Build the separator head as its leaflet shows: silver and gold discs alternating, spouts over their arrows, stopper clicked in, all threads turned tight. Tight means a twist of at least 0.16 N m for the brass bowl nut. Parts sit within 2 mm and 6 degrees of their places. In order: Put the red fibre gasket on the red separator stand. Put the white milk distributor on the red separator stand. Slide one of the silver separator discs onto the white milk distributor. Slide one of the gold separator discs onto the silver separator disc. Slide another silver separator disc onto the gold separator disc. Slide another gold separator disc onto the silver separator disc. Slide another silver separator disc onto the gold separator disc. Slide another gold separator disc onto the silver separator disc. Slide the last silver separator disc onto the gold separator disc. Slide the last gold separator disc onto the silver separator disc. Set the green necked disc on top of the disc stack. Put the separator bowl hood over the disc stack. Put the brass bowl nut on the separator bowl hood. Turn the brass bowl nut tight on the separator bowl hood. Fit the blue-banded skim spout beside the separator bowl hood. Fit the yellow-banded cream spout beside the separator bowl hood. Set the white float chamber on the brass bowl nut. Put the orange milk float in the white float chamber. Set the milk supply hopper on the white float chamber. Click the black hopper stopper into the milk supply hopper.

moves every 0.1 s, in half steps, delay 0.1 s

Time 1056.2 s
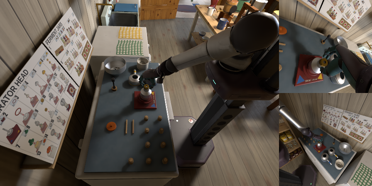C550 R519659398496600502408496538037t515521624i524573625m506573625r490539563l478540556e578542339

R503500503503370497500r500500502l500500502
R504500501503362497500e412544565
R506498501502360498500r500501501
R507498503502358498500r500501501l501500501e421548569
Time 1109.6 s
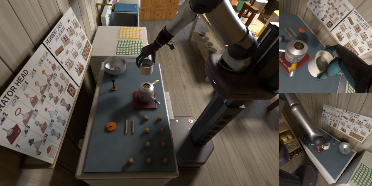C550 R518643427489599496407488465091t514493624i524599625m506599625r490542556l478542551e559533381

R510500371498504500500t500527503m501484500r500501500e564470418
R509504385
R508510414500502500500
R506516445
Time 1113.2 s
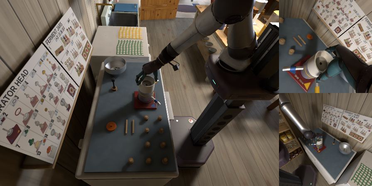C550 R519649398488599500406488468096t514487623i524607624m506606626r490542558l478540552e569532361

R489456488i500499500r500497504l500500502
R474454473r500498504l500500502
R450464450r500499504
R429478430500498500500r500500502l500500502
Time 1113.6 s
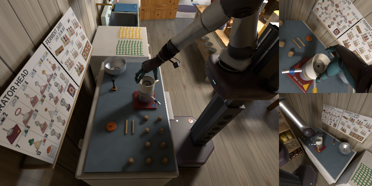C550 R518643397488599500406488468096t515487623i524605624m506607626r490540563l478539556e574527360

R414492415502496498500r500500502e510508473
R405500406501494496500l501500502e498518474
R403506403501492496500e487526476
R403510403499490496500e477534480
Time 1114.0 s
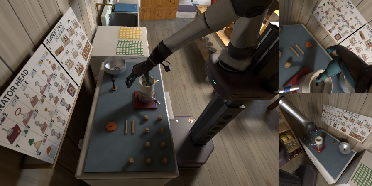C550 R504641384490599500406490467096t515487623i524606624m506607626r490540566l478539558e577527357

R405518406499490496500
R406528408499490496500
R408542410499490496500
R411554413499490496500
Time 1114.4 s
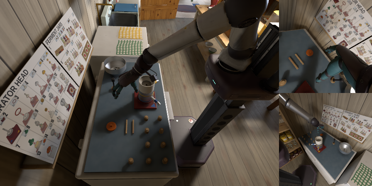C550 R488644368493600499408493461096t515487623i524606624m506607626r490540566l479539559e572533354

R419572420499490496500
R429586430501490496500
R442604443501490496500e445612483
R455614455499490496500
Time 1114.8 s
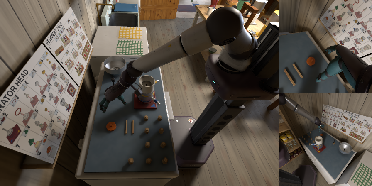C550 R474655354496600499410496456096t515487623i524606624m506607626r490540566l479539559e563547352

R469616470500492498500
R482608484500494498500
R492588493
R498564500
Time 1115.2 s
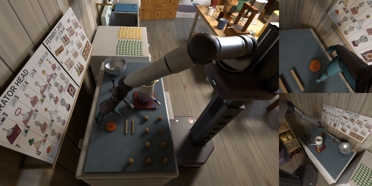C550 R467674347499600500413499451096t515487623i524606624m506607626r490540566l479539559e555564351

R502536500
hold
hold
hold
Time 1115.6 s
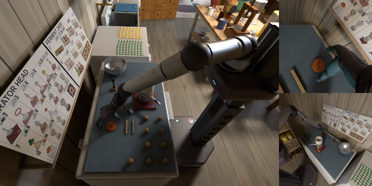C550 R467682347499600500413499451096t515487623i524606624m506607626r490540566l479539559e553570352

hold
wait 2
R503508503t500512501i500483501m500488499
R503516503
R500526502t500514501i500486501m500489500
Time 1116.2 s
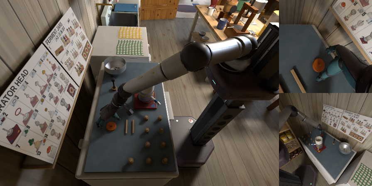C550 R467683347499600500413499451090t515493624i524596625m506600625r490540566l479539559e553571352

R500530502i500487500m500487500
R502528502i500487500m500488500
R502520502i500489500m500488500
R502510502t500503498i500489500m500488500
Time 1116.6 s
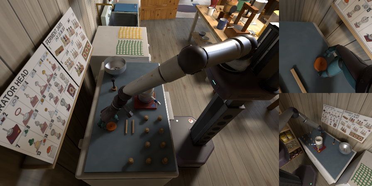C550 R466688347499600500413499451061t515505625i524578625m506584625r490540566l479539559e552574353

Rt500509499i500495500m500488500
Rt500511500i500495500m500493500
Rt500512500m500495500
Rt500512500m500497500
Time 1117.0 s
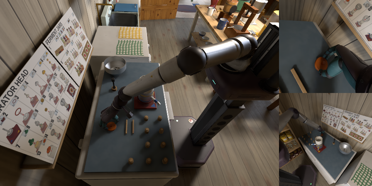C550 R467689347499600500413499451043t515513624i524571625m506572625r490540566l479539559e551576353

Rt500504499i500497499m500497499
Rt501516497i499491498m500490497r500501498l500500498
Rt500503500i500498500m500498500r500500499l500500501
Rt500507499i499498500m500498500r500500497l500500498
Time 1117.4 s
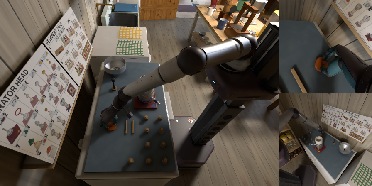C550 R467689347499600500413499451022t516527623i523564624m506565623r490540565l479539558e551576353

Rt499499502i500499501m500498502r500500501l500500501
Rt499501501i500497501m500497501
Rt499501501i501497501m500496501
Rt500505500i500495500m500495500
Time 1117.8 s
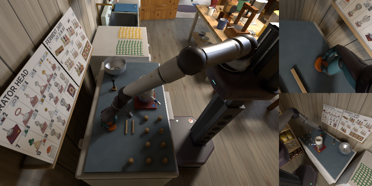C550 R467689347499600500413499451020t515528624i523563626m506563625r490540566l478539559e551576353

Rt500505500i500494500m500495500
Rt500505500i500494500m500495500
Rt500505500i500494500m500495500
Rt500501500i500495500m500495500
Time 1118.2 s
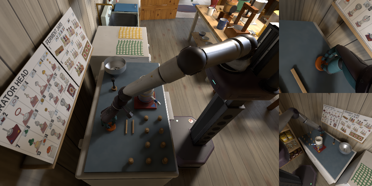C550 R467689347499600500413499451009t515533625i524557626m506557626r490540566l478539559e551576353

Rt500499500i500499499m500494500
Rt500506498i499495498m500498499
Rt501513496i499494497m500498497r500500498l501500498
Rt501514496r500500497
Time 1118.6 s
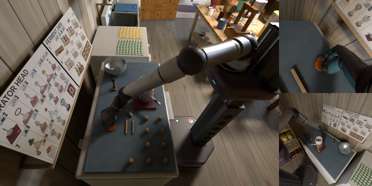C550 R467689347499600500413499451006t515532625i524555626m506553626r490540566l478539559e551576353

Rm500497498l501500497
R502494502t502510497i498494498r500500497
R502486502i498493498r500500497l501500498
R502470502m499495498l500500498
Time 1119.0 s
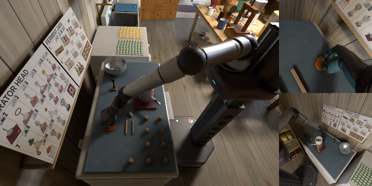C550 R467689347499600500413499451005t514535624i525555626m506555625r490540562l479539556e551576353

R503452503r500500497l500500498
R505428505
R508404507t503510497m500497498r500501497l500501498e526432488
R515386513500502500500
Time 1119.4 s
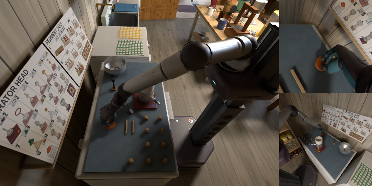C550 R467681347499600500413499451004t514535624i525555626m505553625r490540559l479539554e553570352

R523374521500506500500
R534372531500508500500t503511497i497492497m500497499r500501498l500501498
R542376544500508500500t503512497i497491497
R555386555500508500500t503513496i497490496m500496498l500501499
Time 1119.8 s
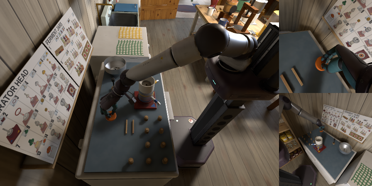C550 R470660350498600500411498454004t515535624i524556626m506554624r490541557l478541552e559555351

R566398567500510500500t503514495r499502499
R578412577500510498500
R586430585500510498500
R592448592500510498500i497489496e549428528
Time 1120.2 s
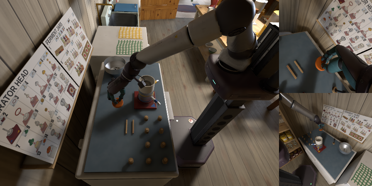C550 R481644361498600500409498459004t515536624i524556626m506554624r490543556l478541551e568538354

R595464596500510500500e543440529
R597476597500510500500e538448531
R600486599500510500500e530456534
R600494601500508498500e522464534
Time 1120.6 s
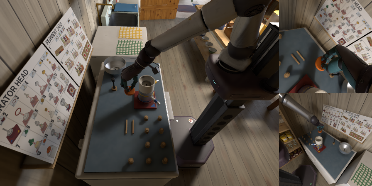C550 R496638376497600499407497464004t515536624i524556626m506554624r490543556l478541551e576526359

R600498601500508498500e516470535
R592506592e505480532
R579516579500504500500e491494525
R560528558t503511497i498489496m500497499
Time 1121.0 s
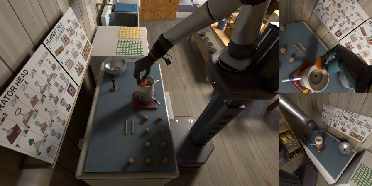C550 R512638392498600499405498468004t515536624i524556626m506554624r490543556l478541551e579521364

R537534537t503509498i498490497m500498500
R521532520
Rt503510497
Ri497491496m500498499
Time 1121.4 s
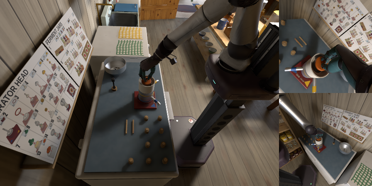C550 R518643398498600500405498469004t515535624i525555626m506553625r490543556l478541551e575523366

hold
hold
Rt503511497
hold
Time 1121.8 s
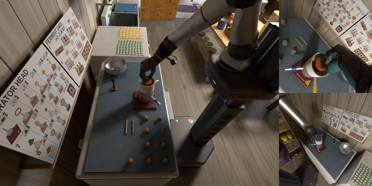C550 R518644398498600500405498469004t515535624i524556626m506553625r490543556l478541551e575524366

Rt503512496i498490496
hold
hold
R503502503496500501500t503512496m500497498
R505504505495500503500i497489496
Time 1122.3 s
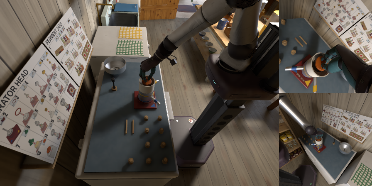C550 R518644398498600500405498469004t515535624i525555626m506554625r490543556l478541551e575524366

R506506507493500506500t503513496
R508508507493500506500
R505514505493500506500
R505522505t503514496
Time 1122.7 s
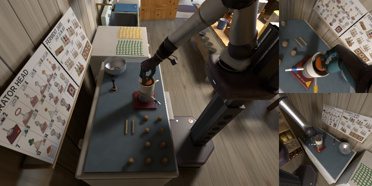C550 R519645399496600496405495469004t515535624i525555626m506553625r490543556l478541551e572525367

R503526503
R502524502
R502516502
hold
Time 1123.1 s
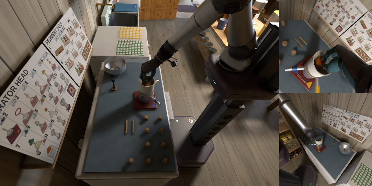C550 R519649399494600494405493469004t515536624i525556626m506554625r490543556l478541551e568528367

Ri496488495
hold
hold
R504500501
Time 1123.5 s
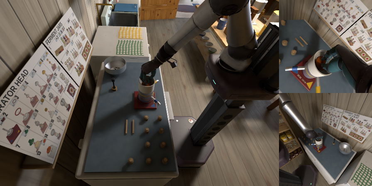C550 R519650399494600494405493469004t515536624i524556626m506554625r490543556l478541551e568529367

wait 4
Rt503511496i498489496m500498499
Rt503509497i498490496m500498500
Rt503511496i498489495m500498499
Ri497488495
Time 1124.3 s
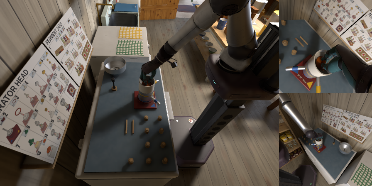C550 R519650399494600494405493469004t515535624i524556626m506554625r490543556l478541551e568529367

R502500502
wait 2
R502498502t502506498i499494498m500499499
Rt500499500i500499500m500499500
R502496502t500498500i500502500m500502500
Rt500496500i500504500m500504500
R502494502t500490500i501512499m500513500r500499502l500499501
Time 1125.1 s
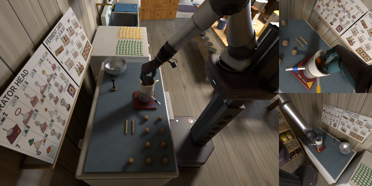C550 R519650399494600494405493469008t515533624i525558626m506555625r490543556l478541551e568529367

R502492502i499512499m500513500r501496503l501497503
R502482502t500496500i499507499m500508500r500499505l501498505
R499470504i499501500r500499503e523478501
R491458516r500501505e525474509
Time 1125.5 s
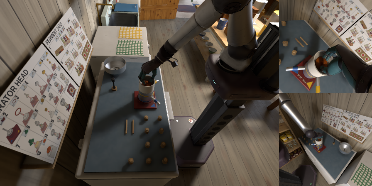C550 R519648398494600494405493469027t515525624i524569625m506567625r490541560l479539555e569528367

R478456531l500500502
R459466554500502500500r500501503
R441480577500506498500r500500502l500500502
R428492592500510498500
